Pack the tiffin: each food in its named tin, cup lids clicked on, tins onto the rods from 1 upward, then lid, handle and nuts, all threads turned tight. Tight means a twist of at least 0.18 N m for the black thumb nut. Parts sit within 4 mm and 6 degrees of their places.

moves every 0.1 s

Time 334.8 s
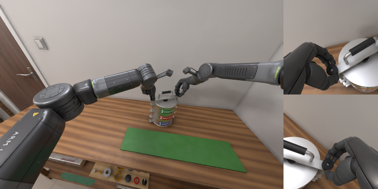C533 R560585379476597498493501600019t511529624i524564625m506562623r490540562l479540556e598518284 L516585369524597501508499400022t517471624i523435625m506434625r490460561l479461555e435547308 E499529

R497499499500527500500t507514496i499493498m500498499r500500497l500500498e495492498 L498499501500527500500t498490497i500504499m500504499r500500497l500500498e486505499
R497499499500529499500t507511498i499495499m500499500r500500497l500500498e497499501 L498499502500529500500t498492498i500503499r500499497l500500498
R497498499500530499500t507508498i499496499m500500501l500501498e497504505 L498498502500530499500l500500498
R496498500500531499500t506506499i499496499m500501501r500501498l500501498e497510509 L499499502500531499500t498493498m500503499r500499498l500499498e499507500
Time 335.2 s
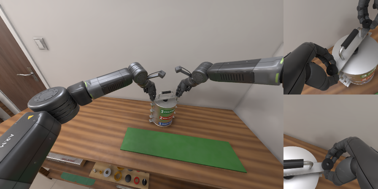C533 R560585379477597507534501594021t513528624i524565625m506563624r490540558l479540553e596516284 L516584369522597491467499406022t516472624i524435625m506434625r490459558l479460553e431551308 E499529

R496499500501532500500t505505499i499497499e497515513 L499499502500532499500i499502500r499499498
R496499500501532500500r499502500l500501500e496522518 L499498501501532499500t498492498l500499499
R496498500500533499500t506505499l500500501e495533523 L499498501500532499500t498491498m500503499r499499499
R497498500500529499500t506507499i499495499e497541523 L499499502500528500500
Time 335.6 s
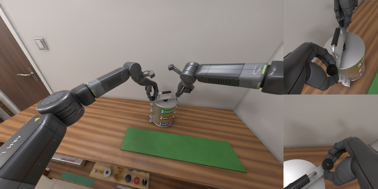C533 R559585379483597518573500569022t513528624i523566625m506564625r490542558l478541552e596525291 L516585369516597482428499431023t516472624i523434625m506434625r490458556l478459551e435554309 E499529

R498499500500517500500t506508499i499494499m500498499r500501499 L499499501500517500500
Rt505510498i499493499m500497499l500501499 Lt498493498i500502499m500502499r500499500l500499500
hold
Rt505508498i500495499m500499500r500501499 Lt497494498i500501499r500500501l500500501
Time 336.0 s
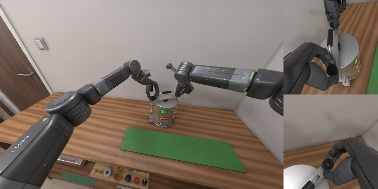C533 R559585379486597520582500557021t514528624i523565626m506563624r490543557l478542552e595532294 L516585369513597480418499442023t516472624i524434625m506433625r490457556l478458551e440555309 E499529

R499499500500500500500t504507499i500496499m501500500 Lt498493498i500502499
hold
Li500502500
hold
Rt504506499 Lt498494499
R499499500499497499500t502503500i500498500 L499498500500496500500t499497500i500501500m500501500
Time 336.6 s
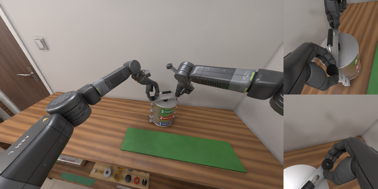C533 R559585379486597520582500557022t514527624i524565626m506564624r490543557l478542552e596532294 L516585369513597480418499442023t516472624i524434625m506433625r490458557l478459552e440555309 E499529

R499499501499491499500t500499500i500501500m500501500 L499498500500491500500t500501500i500499500m500499500
R499499502500479500500t500499500i500501500e514501491 L498499499500479500500
R500499501500466500500t500498500i500502500m500502500e522499484 L497499498500466500500t500501500i500497500m500498500
R501499500500461500500t500498500i500503500m500502500e522499483 L498499497501460500500t500501500i500498500
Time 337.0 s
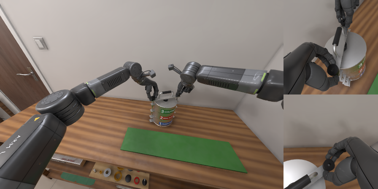C533 R559585379481597514561500579026t514525625i524567626m506565625r490543557l478542552e602531289 L516585369518597484440498420027t515474625i524433625m506432625r490458557l478459552e433552308 E499529

R501498500500460500500t500497500i500504500m500504500e517500486 L499498496501460499500
R501498501500460500500t500498500 L500499496500460499500i500501500e504496500
R500498501500462501500r500499502l500499501 L499499498499461500500t500501500i500500499r500500502l500500502e515503502
R499499502500462501500t501500500r500496504l501497503 L499500498499462500500i500499500m500499500r500501504
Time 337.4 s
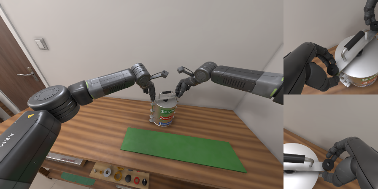C533 R560585380476597501507501600032t514523625i524571626m506569625r490543557l478542552e608535286 L516585369524597498494499400028t515475625i524433625m506431625r490458558l478459552e433549308 E499529

R499499501501462500500t501501500r500499503l500499503e499519508 L499499498500462500500r500501504l501502503
R499499500501462500500i500499500m500501501r500498504l501499505e489510514 L499499497500462500500r500501505l501502503
R498499499500462500500r500501504e478500519 L500498497500462500500i500499500r500501505l500500503
R497499499500462500500r500501504l501499504e467494524 L500498497500462500500r500501503l500500503
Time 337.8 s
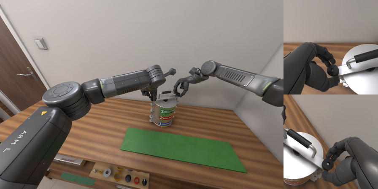C533 R560585380479597488454501589031t515524625i524570626m506570625r490540562l479539557e604539290 L516584369522597511548499412030t515476625i524431625m506430625r490460564l478460556e445545308 E499529

R497497499501469500500r500500502l500500502e468495520 L500499497500467500500r500500502
R497495499502483501500r500500502 L499499498500481500500
L499499498500494500500l501500501
Rr500500501
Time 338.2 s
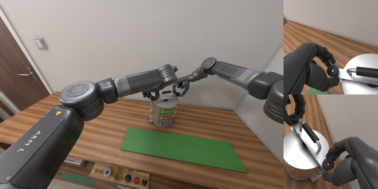C533 R559584380482597483430500572031t515524625i524570626m506570626r490541565l478539559e596537295 L516584369517597517573499431030t515476625i524430625m506430625r490460566l478460559e455545307 E499529

hold
Ll500501501
Rt500502500i500497500m500498500 Lt500498499m500501500
R498499499500503500500t501503499i500497499 L499500499500503500500t500496499i500504500m500504500
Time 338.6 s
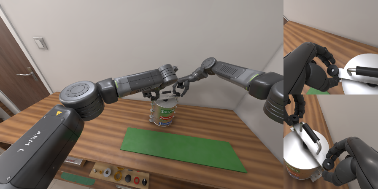C533 R559584380482597483431500572029t515525625i524568626m506569626r490541566l478539559e596537295 L516584369517597517572499431029t515475624i524430625m506431625r490460566l479461560e455545307 E499529

R497499499500509500500t501513497i499492498m500494498r500500499l501500499 L499500499500508500500t500496500m500504500
R499499499500521499500t500503500i500498500m500496500r500499500l501500500 L498499500500521500500t499500500i500501500m500501500
R499498498500535499500t501509498i499495499m500496499r500500499e514469477 L497499500500535500500t500489497i499503499m500505498r500500499l500500499e462502503
R499498497501541499500t503521494i499490497m499492497r500500497l500500498 L497499500500541500500t502478492i498508497m499510495r500500497l501500497
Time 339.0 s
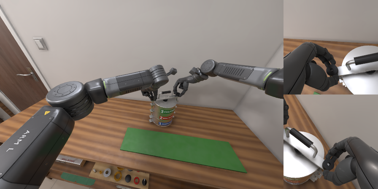C533 R559585380478597491462501593023t514528624i524565625m506566625r490540565l479539559e600530289 L516585369522597509542499409023t516472624i524434625m506434625r490460565l478461559e445545308 E499529

R498499497501536500500t504526491i498487496m499490495 L497499500500536499500t502470488i498512496m499513494
R498499498500531500500t504521493i498490496m500492496r500500497l501500497e485469491 L497499501500531499500t501473490r500500497l501499497
R498498498500528500500t505518494i498489497m500492497r500500497l501501498e489481495 L497498501500528500500t500472489i499513496m500514495r500500497l501499497
R498498498500528500500t504515496i499491498m500494498l501501498e495492498 L497498502500528500500t500473490e485504499
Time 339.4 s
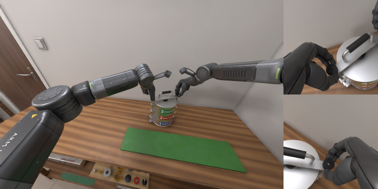C533 R559585379476597502507500600021t514529624i524566625m506565624r490540561l479540555e597517284 L516585369524597498497499400020t518470624i524435624m505435624r490460561l479460555e434549308 E499529

R498499498500529500500t504514497r500500497l500500498e498499501 L498499502500529499500t499476491i499511497m500512496r500500497l500500498
R497499499500531500500t504512497i499491498m500494499l500500498e497505506 L498499501500531499500t498479493i498507498m500509497l500500498
R497499499500532500500t503510498i499493498m500495499r500501497l500500498e497510510 L498499501500531500500t497483495i499505499m500507498r500499497l500500498e498506500
R497499499500531499500t503506499i499495499m500497500l500501498e497516513 L499499502500530500500t497489497i499503500m501505499l500499498
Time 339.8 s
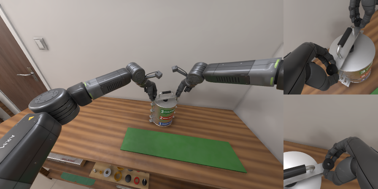C533 R559585379479597512550500587022t514528624i524565626m506565625r490541558l479540553e596518285 L516585369520597488453499412021t517471624i524435625m506434625r490459558l479460553e431552308 E499529

R497499499500529499500t503505499i499496499m500498499e497521516 L499499502500529499500t496491498i499503500m501504499r500499498
R497499499500528500500t504504499i499497499m500499499r499501500l500501500e497527518 L499499501500527499500t497492498i499501500m500503499r500499498
R497499500500527500500t503503499r499501502l500500502e497536521 L499499501500527500500t497493498i500501499m500502499l500499499
R498499500500523500500r500500503e496539521 L499499501500523500500t497495498i500500499m500501499r499498499
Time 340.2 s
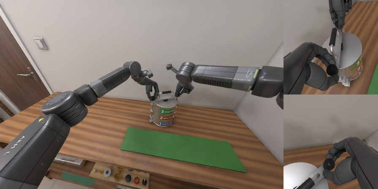C533 R559585380486597520579500561023t515528624i524566625m506567625r490542558l478541553e596528292 L516585369514597481422499437023t516472624i524434625m506434625r490458556l478459551e436555309 E499529

R499499499500514500500t502505499i499496499m500497499l501499502e497526513 L499499501500513500500t497494498m500502499r499499500
Rt502510498i499494499m500494499l501499500 Lt497490497i500502500m500504499l500500501
Rt503516496i499492498m500492497r500501498l500500499 Lt498482495i499506499m500507498r500500501
Rl500501498 Lt499475491i499510497m500511496
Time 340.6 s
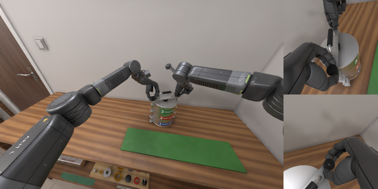C533 R559585380487597521584499554021t515529624i524565625m506566625r490542559l478541553e595535295 L516585369513597480418499443022t515472624i523435625m507434625r490457557l478458552e440555309 E499529

Rt502513497r500501497l500501498 L499499499500500500500t500476492l501500500
Rl500501498 Lt500475491i499510497m499512495r500499499
Rm500494498
Rr499501499 Lm499512496l500500499
R500498499500499500500t501509498i499495499m500496499 L499499500500498500500t500482494i499506498m500508497
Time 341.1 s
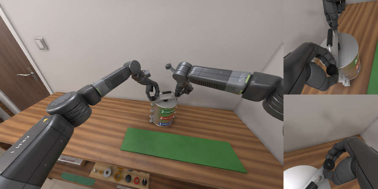C533 R559585380487597520584500555021t515528624i524564625m506566625r490543556l478542551e595535295 L516585369513597480418499443021t515471624i524436624m506434625r490457556l478458551e440555309 E499529

R500498499500495500500t500503500i500499500m500499500r500499500e503497497 L499499500500494500500t500495499i500502500m500503500l500500501
R500498499500488500500t500499500i500501500m500501500r501499501e506491493 L498499500500487500500t500501500i500499500m500499500l500500501
R500499500500475500500t500499500i500501500e515490486 L498499499500474500500t500501500i500498500m500499500
R500499500500464500500t500499500i500502500m500502500e522496483 L497499498500464500500t500501500i500498500m500498500
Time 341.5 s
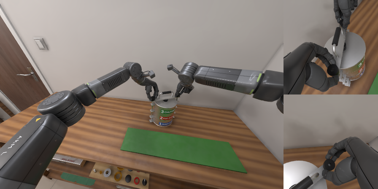C533 R559585380482597516566500575025t516526625i524566626m506567625r491542557l478542551e599532291 L516585370518597484437499422025t515474624i524434625m507433625r490457556l478458552e435554309 E499529

R501499500500460500500t499498500i500503500m500503500e521496482 L498499497500460499500t500501500i500498500m500498500
R501499500500460500500t499498500e515495485 L499499497500460499500e497489499
R501497501501460500500i500503500r500500502l500499501e512501490 L500499497500460500500
R500498501501461500500r499500503l500498504 L500499497500461500500t500501500i500501500r500501501
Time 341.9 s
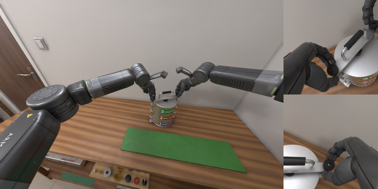C533 R559585380477597503513500599030t515524625i524569626m506570625r491542558l478541552e606531285 L516585369524597497491499400028t515474624i524432625m507431625r490457556l478458552e432548308 E499529

R499499501500462500500r499499503l500499503 L499498497500462500500i500499500m500499500r500501502l501502503
R499499501500462500500l501499505 L499499498500462500500t500501500r500501503l501501503
R499499500500462500500r500500502l501499504e490515515 L499499498500462500500t500501500i499498501r500503504l501502504
R498500500500462500500r500500502l501499504e478502519 L500498497500462500500r500502506l501502503
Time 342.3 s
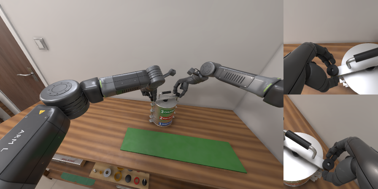C533 R559586380478597489459501591031t515524625i524570626m506570625r490541562l479539558e606539289 L516585369522597511545500411030t515476624i524431625m507431625r490460561l478461556e442544308 E499529

R497498499500462500500r500500502l500500502e467496524 L500498497500462500500l501502503
R497497499501470501500r500500502e468496521 L500499497500470500500r500499503l500500502
R497496499502485501500r500500502l500500501 L499499498500486500500r500500502
Rr500500502 Lr500500502l500499501
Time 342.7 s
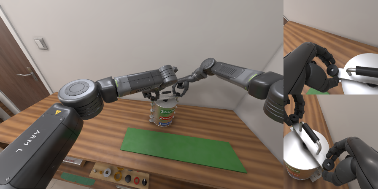C533 R559585380483597484430500572031t515524625i524570626m506570625r490541564l478539559e595537295 L516585369517597517573499431030t515476624i523431626m507431625r490460565l478461558e455543306 E499529

Ll500500501
Rr500499501
Rr500499501
R499499499500501500500t500504500i500496500m500497500 Lt500498500i500503500m500503500
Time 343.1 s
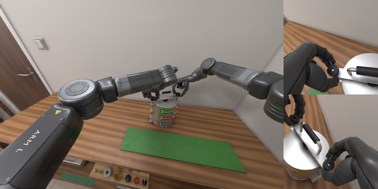C533 R559585380482597484431500572031t515524625i524570626m506570625r490540566l478539560e595537295 L516585369517597517572499431030t515476624i523431626m507431625r490460566l478461559e455543307 E499529

R499499500500505500500t500506499m500498500 L499498499500505500500t501496499i500503499m499502499
R500498499500511500500t501518495i499491498m500492498r500500498l501500498 L499498500500512500500t502481495i499510497m499509497r500500498l501499499
R500498498500525500500t502529489i498487495m499488495r500500497l501500497 L499498500500525499500t500498500i500502500m500502500r500501500l501500501e474499503
R499498498500538499500t502527490i498488496r500500497 L498498501500537499500t501488497i500506499m500506498r500500499l501500499
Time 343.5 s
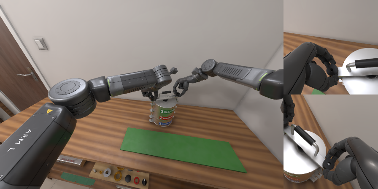C533 R559585380479597488453500588020t515529624i524565625m506565624r490540563l479539557e599533291 L516585369521597512551499414023t515472624i523434625m506434625r490460566l479461559e449543307 E499529

R498498498500540499500t502517495i499493498m500495498r500500497l501501497 L497499501500540499500t503474490i499513496m500513495r500500497l500500498
R499498499501534500500t503516495r500500497 L498499501500534499500t504467486i498516494m499516493l501500497
R500498499501529500500t504515496i499494499m500496499r500500497l500500498e487471491 L499499501500528500500t503471489i498514496m499513495r500500497
R500498499500527500500t504513497i499495499m500497499r500500497l500500498e491483495 L499498501500527500500t502473490r500500497l501499498
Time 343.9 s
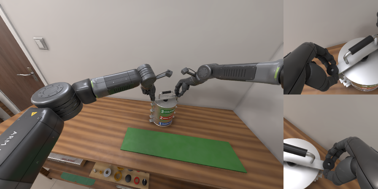C533 R559585380476597500500500600021t514529624i524565625m506565624r490540560l479540554e598518285 L516585369524597500504499400020t516471624i524436625m505436624r490460562l479461556e436546308 E499529

R499498499500528500500t503510497i499496498m500498499l500500498e496493499 L499499501500527499500t501479493i498510497m501509497l500500498e485504500
R498498499500529499500t502508498i499497499m500499499r500501497l500501498e498500502 L499499501500529499500t500484495i498508498m501506498r500500497l500500498
R498498499500531499500l500501498e497505506 L499499501500531500500t500489497i499505498m501504499l500500498
R499498499500532499500t503511497i499495499m500497499e497511510 L500499501500531500500t500493498i499503499m500502499r500499497l500499498
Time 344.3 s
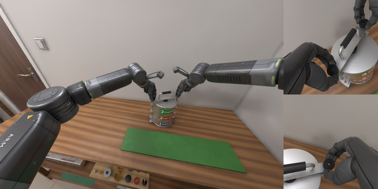C533 R559585380478597509542501591022t514529624i524566625m506566624r490541557l478541552e597517285 L516585370522597490461499408022t515472624i524436625m506435625r490460559l479461553e431549308 E499529

R499498499501531499500t504516495i499492498m500494498r499502499l500501499e497516513 L500499500500530500500t499496499i500501500m500501500
R499498500501528500500e497520515 L500499500500528500500r500499499l500499499
R499498500500528500500t504517495i499491498m500493498e497528518 L500499500500527499500t499491498i499504499m500503499r499498500l500499499
R498498500500528499500i499492498m500494498e496539522 L500499500500527500500t500487497i499506498m500505498r499498499
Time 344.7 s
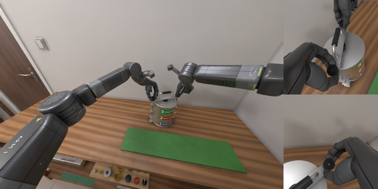C533 R559585380484597518575500566021t514529624i524565625m506565624r490542556l478542551e596525291 L516585370517597481428499431023t515473624i523436625m506435625r490458557l478459552e435554309 E499529

R499498500500521499500e496539520 L500499500501521500500l500499499
R500498499500511500500t504515496i499493498m500495499 L500499499501511500500t500487497m500505499r500499499
Rt504514496i499494498m500496499 Lt500486497
Rt504513497 Lt500486496
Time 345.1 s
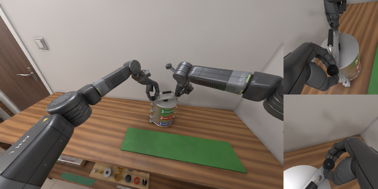C533 R559585379487597520584500554021t514529624i524565625m506565625r490542556l478542551e596535295 L517585370513597480418499442022t516472624i524436625m506435625r490457556l478458551e440555309 E499529

R500498500t504510498i499496499m500497499 Lt499488497
R500498500500498500500t502505499i499498499m500499499 L499499499500497500500t500494498i500503499m500502499
R500498500500493500500t500501500i501500500m500500501e504496496 L499499499500493500500t500501500i500501500m500501500
R500498500500483500500t500500499i500501500m500501500e511491489 L498499499500483500500i500499500m500499500
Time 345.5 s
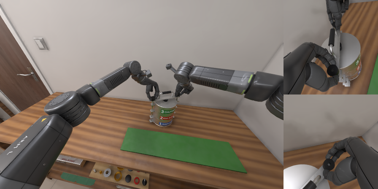C533 R559585380485597519579500561024t514527624i524566625m506566625r490542556l478542551e596534294 L517585370515597481423499436024t515474624i524436625m506435625r490457556l478458551e439555309 E499529

R501498500500470500500t500499499i500502500m500502500e519492484 L498499498500470500500t500501500i500498500m500498500
R501499500500461499500t500499499i500503500m500503499e522494481 L497499497500461500500t501501500i500497500m500497500
R501498500500459500500m500502500e518494483 L498498497500460500500t501502500i500498500m500497500
R501499499500460500500e513496487 L499499497500460500500e502492499
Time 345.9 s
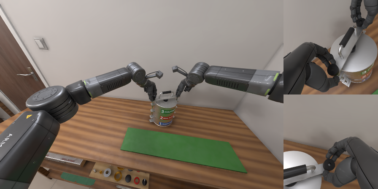C533 R559585380478597508535500594028t514525623i524568625m506569624r490542556l478542551e604531287 L516585370522597491468499405029t516476624i524433625m506432625r490457556l478458551e431549308 E499529

R500498500500461500500t500499500i500501500r500499502l500499502 L500498497500461500500t500501500i500499500r500501501l500501501e511499501
R500499501500461500500l501498503 L500500497500461499500i500498500m500499500r500502504l500500503
R500499502500462500500t500499501m500501501r500498506l501498505 L499499498500462500500m500499500l500501503
R499499501500462500500r500499504l500500504e495518511 L499498498500462500500r500502504l501503504
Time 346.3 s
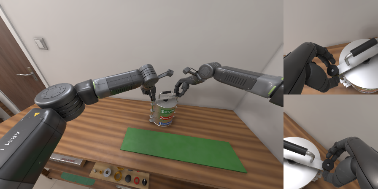C533 R559585380477597494480501598030t514524624i524569625m506569625r490540561l478539555e608537286 L516585369524597505524499403031t516476624i524431625m506431625r490459560l478459554e437547308 E499529

R498500499500462500500i499501500l500500502e485507515 L499498497500462500500t499500500r500501505l501502504
R497499499500462500500r500500502l500500502e474499520 L500499497500462500500l500500503
R497498499501464501500 L500499497500464500500r500499503l500499503
R497497499502476501500r500500502 L500499497500476500500r500500502
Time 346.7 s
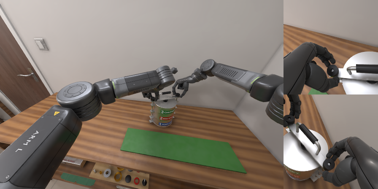C533 R559586380482597484433500574031t514524624i523570625m506570626r490540563l478540558e598539294 L516585369518597517570499429031t515477624i524431625m506430625r490460565l478460558e453545307 E499529

Rr500500502l501500502
R499497498501498500500r500500502 Ll501501501
Rr500500502 L498498498500500500500
hold
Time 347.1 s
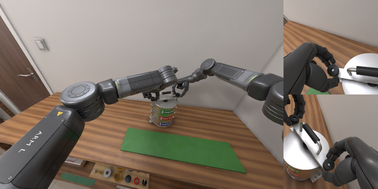C533 R559585380482597484430499572031t514524624i523570625m506570626r490540566l479539560e596538296 L516585369517597517573499431031t515477624i524431625m506430625r490460566l479461560e456545307 E499529

hold
hold
R499499500499505500500t501505500i500496500m500495500 L500499500500505500500t500495500i500504500m500505500
R499499500499512500500 L499500500500512500500
R499498499500525499500t500501500i500496500e513478482 L498500500500526500500i500504500
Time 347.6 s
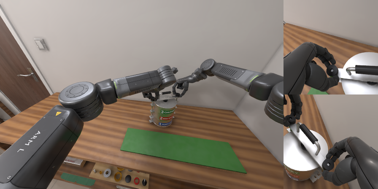C533 R559586381481597485437500577026t515526625i523567625m506566626r490540566l479539560e597537294 L516586369518597516567499426025t515474624i524434625m506434625r490460566l479461560e453545307 E499529

R498498497500538499500t500504499i500501500m500499499 L498499500500538500500t501491498i499503499m500503499r500499499l500499499
R498498497500540500500t501513497i500497499m500495498r500500498l500500498 L497499500500539499500t501481494i499507498m500508496r500500497l500500497e463504502
R498498497501534500500t503522493i499492497m500492496r500500497 L497499500500534499500t501473490i498511496m500512494l501500497
R499498498501529500500t504525491i499490497m500489495r500500497l501500497e487472492 L498498501500529499500t500475491r500500497l501500497
